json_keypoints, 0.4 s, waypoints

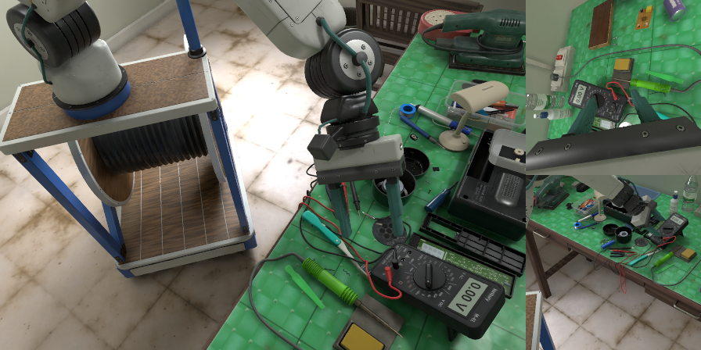R 804 443 136, 68 1 -74, -40 -84 -37, 61. Camera 1026 284 582, -62 5 -78, 21 97 -10
{"arm": {"points": [722.6, 441.8, 224.8, 819.6, 476.4, 151.3, 787.7, 408.7, 121.5]}}

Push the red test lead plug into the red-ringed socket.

{"arm": {"points": [719.1, 438.7, 235.1, 816.0, 472.9, 161.3, 784.0, 405.3, 131.7]}}
